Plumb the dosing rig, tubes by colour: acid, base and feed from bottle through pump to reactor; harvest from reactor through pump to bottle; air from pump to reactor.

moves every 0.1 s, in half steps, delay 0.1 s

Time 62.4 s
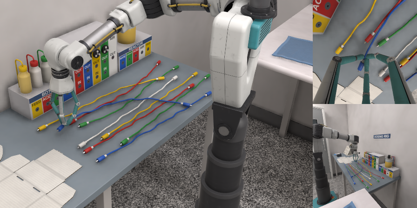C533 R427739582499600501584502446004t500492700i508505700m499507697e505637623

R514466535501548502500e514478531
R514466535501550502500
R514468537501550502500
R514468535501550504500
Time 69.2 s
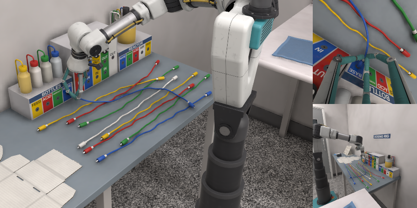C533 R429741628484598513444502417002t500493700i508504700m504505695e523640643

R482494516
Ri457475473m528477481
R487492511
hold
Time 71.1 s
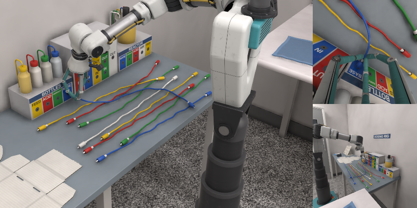C533 R429742628483598514444502417017t500484700i513508699m489508699e524640644

R504480499i505503500m489503501
R514468498499508503500t500499500m492502501
R525462498497518503500m499500500
R536464501494530502500m503499500
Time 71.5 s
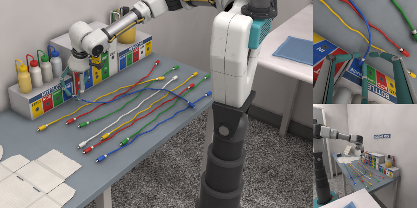C533 R430739628483597514443502418031t500479700i518511699m478512700e526638646

R544472505490538503500m504499499
R549482507490544503500
R551490509490548503500
R554494510490550503500e542502526
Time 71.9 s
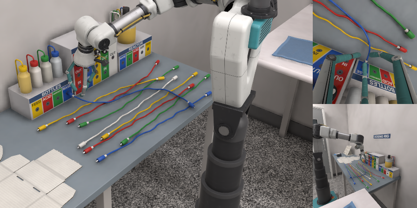C533 R437735629483598513427497432029t500479700i518511699m482510699e532638651

R554498510490550503500e542504524
R553500508490550503500e544504524
R553500508490550501500
R551500509490550501500
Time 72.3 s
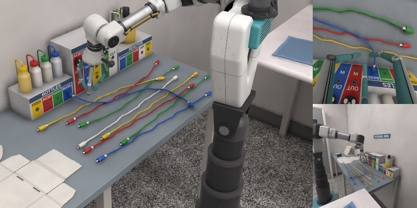C533 R447735631486598512409492460029t500479700i518511699m482510699e540638655

R551500509490550503500
R554500510490550503500
R554500510490548503500
R554500510492548501500
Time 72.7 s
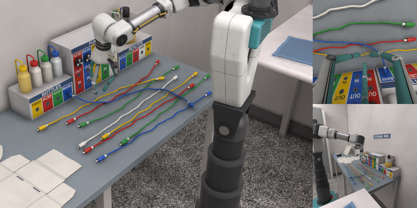C533 R456735633487599510401488487029t500479700i518511699m482510699e547640658

R553502508492550501500
R553502508492550501500e545502517
R551500509492550502500e547500516
R552500510492550502500e547498516
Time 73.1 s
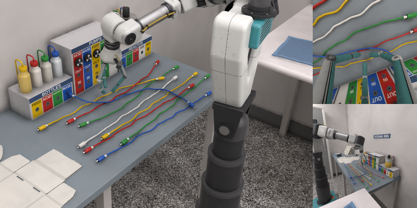C533 R464736635489599509402488516029t500479700i518511699m482510699e555641661

R554500510492550501500
R553500508492550501500
R553500508494550500500
R551500509494550500500
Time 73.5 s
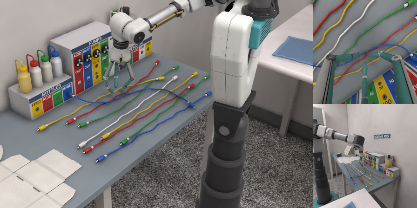C533 R473736637491599507411488544029t500479700i518511699m482510699e563641663

R553502508494550500500
R552500510494550500500
R554500510494550500500
R554500510494550500500
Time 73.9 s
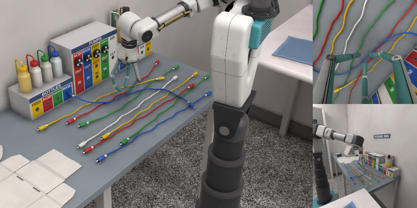C533 R481737638492599506425490565029t500479700i518511699m482510699e570641665

R553500508494550500500
R551500509494550500500
R551500509496550499500
R552500510496550499500e548488505
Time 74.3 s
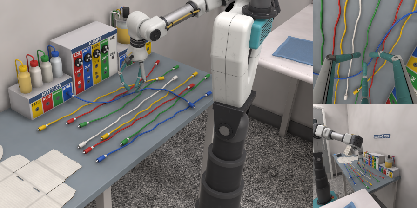C533 R489737640494600505446493584029t500479700i518511699m482510699e579641666

R553500508496550499500e550486505
R554500510496550499500e547484503
R553502508496550499500
R551502509496550499500
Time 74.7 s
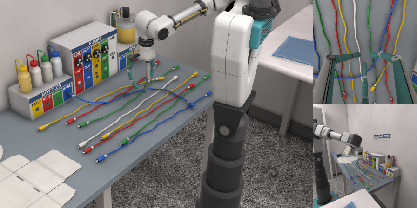C533 R499738642495600503476495597029t500479700i518511699m482510699e586639666

R554502510496550499500
R553500508496550499500
R554500510497550497500
R553500508497550497500
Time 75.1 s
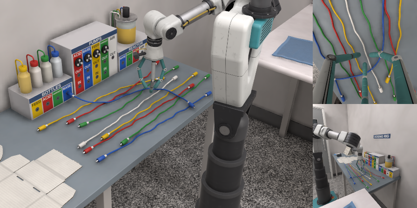C533 R508738644496600502505498600029t500479700i518511699m482510699e594637666

R551500509497550497500
R552500510497550499500
R551500509497550499500
R542500507497542499500
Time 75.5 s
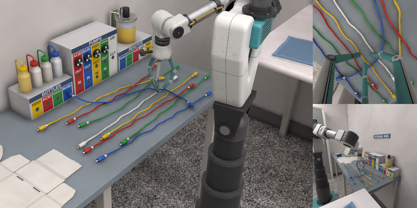C533 R516739646498600501533500594029t500479700i518511699m482510699e601635665

R528498503
hold
hold
R501498497
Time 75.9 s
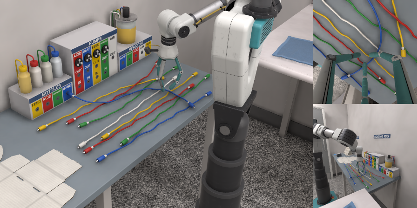C533 R520739646499600500543500590029t500479700i518511699m482510699e604634665

hold
R503498497500502500500
R517500501500516500500
R531500505499530498500
R535500505499534498500
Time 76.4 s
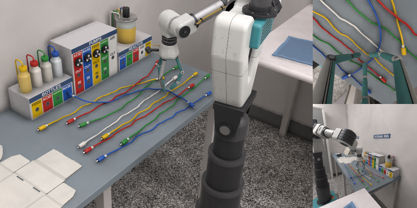C533 R522739647499600500550500587029t500479700i518511699m482510699e606633665

R530498503497528499500
R519498500
R508498499500508500500
hold
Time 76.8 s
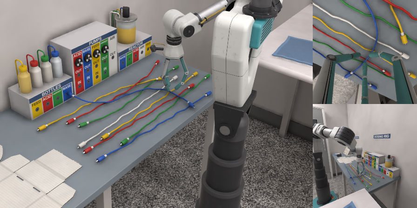C533 R526739647500600499560501580029t500479700i518511699m482510699e609631664

hold
hold
R519502487500502500500
R538506475
R568514457500506500500
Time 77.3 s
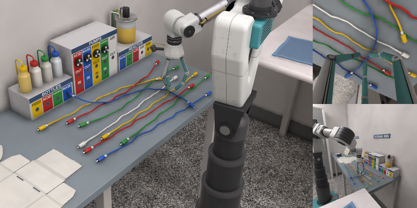C533 R528740646500600500561500579029t500479700i518511699m482510699e611631664

R586520442500506500500
R586526442502508499500
R572530449
R546530466
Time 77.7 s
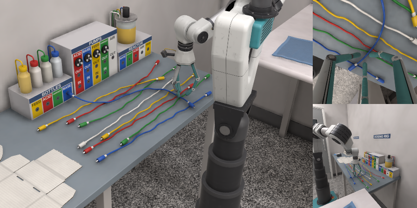C533 R540743639500600500564500577029t500479700i518511699m482510699e618628662

R524526482t500503500i498499500m502499500
R508518491t500505500i496497500m503498500
Rt500505500m503498500
R501504497t500505500i496497500m503498500
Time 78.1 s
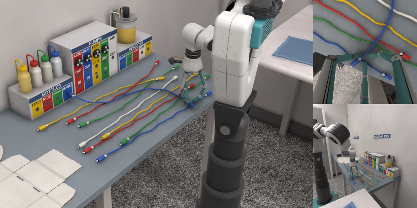C533 R544748636500600500564500577021t500484700i515508699m484509699e618629662

Rt500505500i496498500m503498500
Rt500505500i496498500
R499502498t500505500i496498500m503498501
R499504498t500505500i496497500
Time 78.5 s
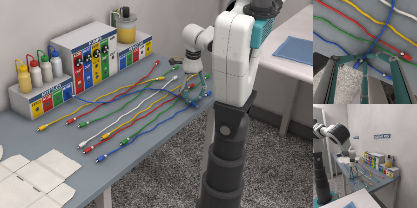C533 R544748636500600500564500577013t500489700i511507700m486508699e618629662

Rt500506500i496497500m504498501
R497506499t500507499i495497499m499500500
R497504499t500508499i494496499
R497490499t500504499i497498499m500499500
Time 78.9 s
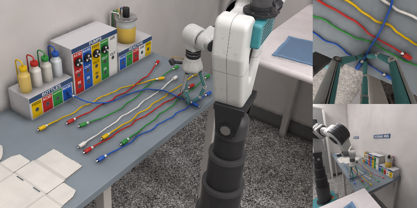C533 R544748636500600500564500577012t500492701i510507701m486509699e618629662

R500472500t500508496i491494496m507495498
R500456500t500513494i484489493m514491496
R499450498500500500500
R501462496t500509497i490493496m506494498
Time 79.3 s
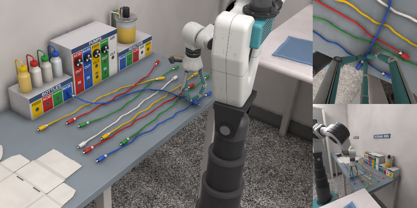C533 R544743636500600500564500577007t500494700i509507700m492509698e620627661

hold
hold
R499496498
R499496498
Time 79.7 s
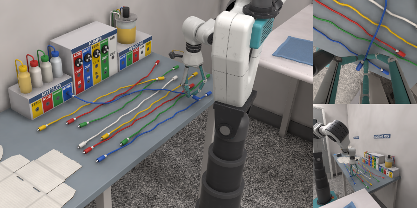C533 R544740636500600500564500577007t500493700i509507700m492509698e621625661

hold
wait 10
R502496499500496500500
R501494504500490500500
R503492510500480500500
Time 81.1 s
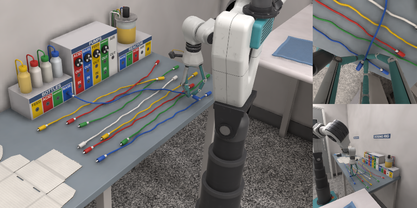C533 R544740636500600500563500578007t500493700i509507700m492509698e621625661

R504490513500472500500
R506486519500462500500
R507484523500456500500
R507482527500452500500
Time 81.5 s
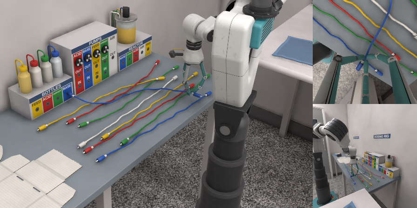C533 R545738640500600500544500590007t500493700i509507700m492509698e623623660

R507482527500450500500
R505482528500448500500
R507482527500448500500
R503484528500448500500
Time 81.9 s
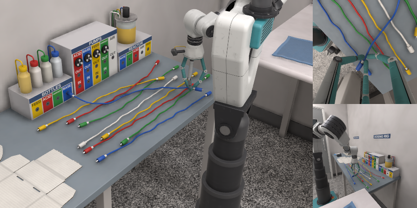C533 R546736644500600500519500598007t500493700i509507700m492509698e625620659

R500484527500450500500
R495486529500450500500
R493486530500450500500
R491486530501450502500
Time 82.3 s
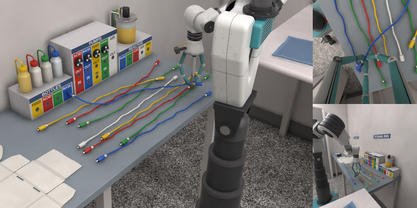C533 R545734650500600500491500600007t500493700i509507700m492509698e626619659

R489486531501450502500
R489488531500448500500
R487488530502448499500
R487488530502448499500
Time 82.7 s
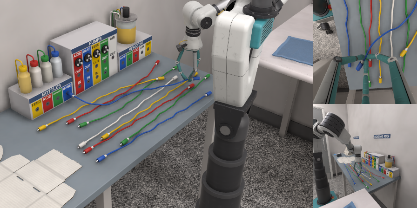C533 R544732655500600500462500593007t500493700i509507700m492509698e626619659

R483488526500450500500
R477488526500450500500
R468488523500450500500
R456490521500448500500
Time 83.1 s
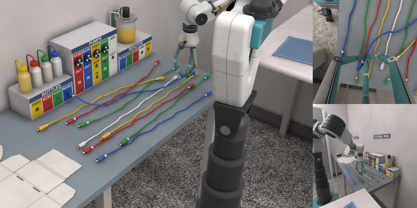C533 R539731661500600500435500576007t500493700i509507700m492509698e624620660

R449490519500448500500
R445490518500448500500
R442490515500450500500
R442490515503450501500e454520515
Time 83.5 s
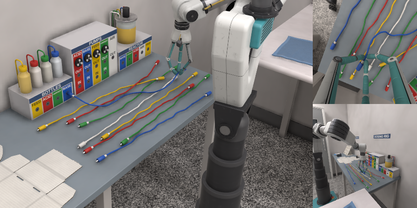C533 R531730664500600499417501556007t500493700i509507700m492509698e617625662

R442492515503450501500
R442490515501450502500m504494498
R442492515500450500500i490493496
R439492512500450500500m504493498
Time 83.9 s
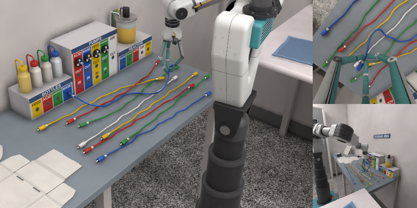C533 R521729667500600500405500530007t500493700i509507700m492509698e609628665

R434492505502448499500t500510497i489492496
R428492492503448501500m505493498
R422494479503450503500t500510496i489492495
R414494467503450503500t500511496m506492497
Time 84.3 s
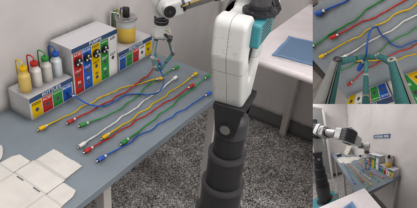C533 R510728667499600500400499501007t500493700i508506700m492509699e599632666

R409496460505450503500
R405496455506450504500e417522502
R405496453506450504500t500509497i491494496m503493498
R405498453506450504500
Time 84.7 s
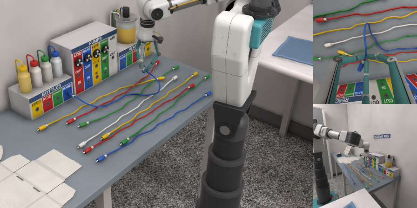C533 R492727659497600502405498469007t500493700i508506700m492510699e586636667

R405500453505450503500
R405508455505450503500
R407514455505450503500
R409528454506450504500
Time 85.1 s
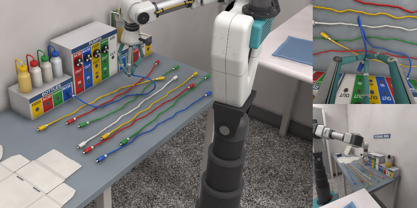C533 R478729653495600504416498447007t500493700i508506700m492510699e571640665

R414534457508452504500
R439528467505466503500
hold
hold
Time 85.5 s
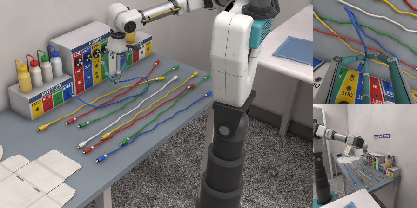C533 R466734648493600505429499429007t500494700i508506700m492510699e560644662

hold
hold
R474514492503488501500
R449530487504478501500e452512482
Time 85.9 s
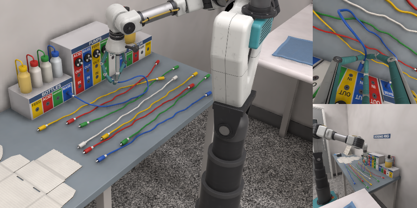C533 R465735648492600505432499427007t500494700i508506700m492510699e560644661

R437540489504474501500
R442538496504478501500
R459528503
R474518504
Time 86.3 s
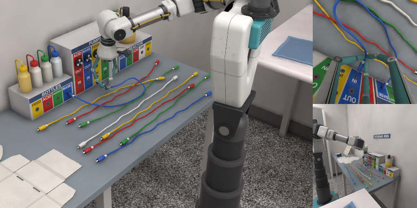C533 R456741647492599506440500420007t500494700i508506700m492510699e550647658

R487510504
hold
hold
hold
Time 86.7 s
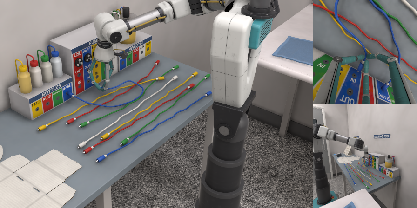C533 R454743648492599506441500419007t500494700i508506700m492510699e549648657

hold
R495498504500506500500t500508497m503493498
R488498508498510501500m502494498
R483498512498510501500i492494497
R481498513
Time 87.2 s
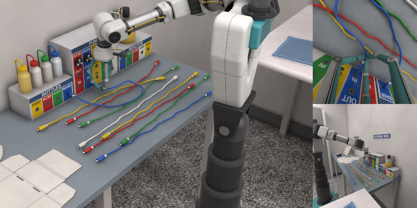C533 R452743650492599506437499422007t500494700i508506700m492510698e548648656

R481496513m502494499
R482496510
R487494506503500503500
R492494502506498504500t500507498
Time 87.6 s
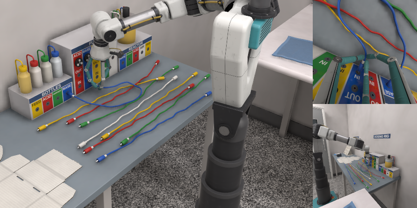C533 R450743651492599506437499422007t500493700i508506700m492510699e545648655

R496492499509494510500
R497490497513490513500t500509497i491494496m503493498
R501490496518486517500t500510497i490493496m504492498
R500488494519486519500t500511496i488492495m505492497
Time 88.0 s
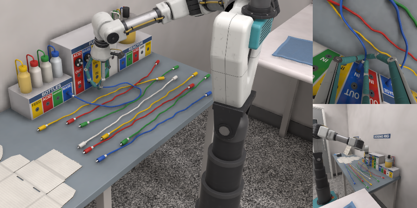C533 R449742651486598511441501420006t500493700i509506700m493509699e548649656

R500490494516488516500t500512495i487491494m506491496
Rt500513495i485491494m508490496
Rt500514495i485490493
R497496499m508490496
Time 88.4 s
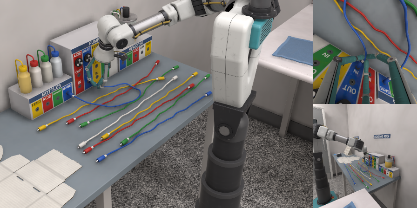C533 R449741651479596517445502417005t500494700i508506700m493509698e552649657

hold
hold
R494498502t500521491i475484488m518485490
R491498505t500532484i462477478m531477481
R486498509t500535482i459475474m533476478
